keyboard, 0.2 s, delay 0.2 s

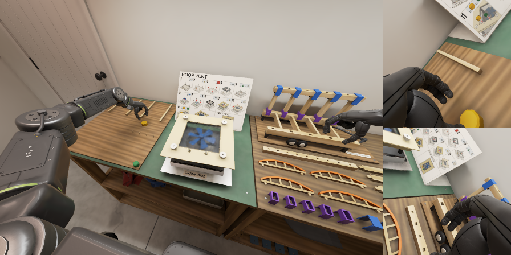R 478 306 291, 2 100 -1, -34 2 94, 40, tips 12 13 104, 20 66 105, 5 66 106, -8 34 56, -18 33 50. L -293 466 606, 0 100 0, -51 0 -86, 39, tips 13 -14 105, 20 -65 106, 5 -65 105, -8 -34 55, -18 -33 50. Base. Camera 540, 0 68 73, 100 0 0

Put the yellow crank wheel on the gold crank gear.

R> x1 L> a1 f12 z4
